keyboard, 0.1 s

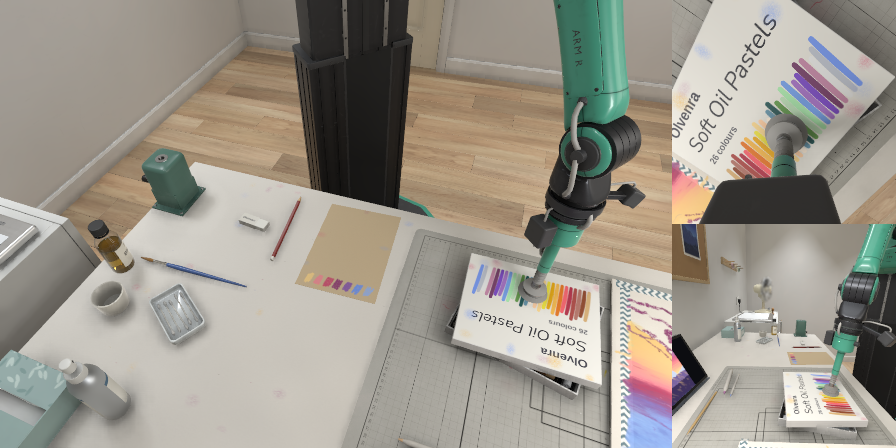R 286 591 367, -4 99 -13, -30 11 95, 0. Camera 1365, -4 74 67, 100 5 0

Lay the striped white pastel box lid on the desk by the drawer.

> r3
